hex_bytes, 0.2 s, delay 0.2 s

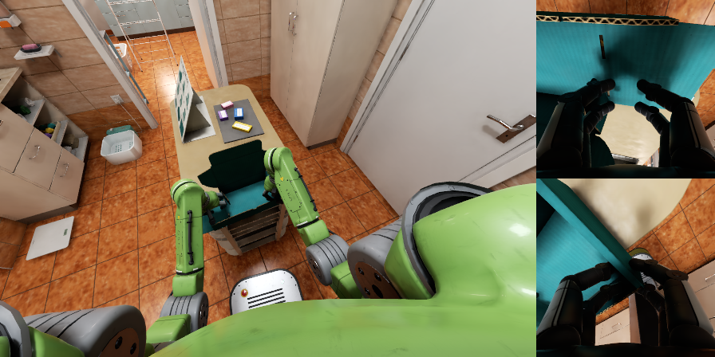R 33 689 352, 0 100 0, 96 0 -27, 9, tips 18 -13 142, 18 12 143, -18 14 143, -18 -8 141. L -225 701 317, 3 96 29, -90 15 -40, 28, tips 18 22 147, 18 -22 146, -18 -24 147, -18 22 146. Base. Head -14 57. Camera 1602, 0 84 55, 100 0 0

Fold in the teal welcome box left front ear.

800800800800800800FFF8008008008008008008008008008008008009C896F7A18739037EF97680087580080078C8008007967FF800874801800800800800800
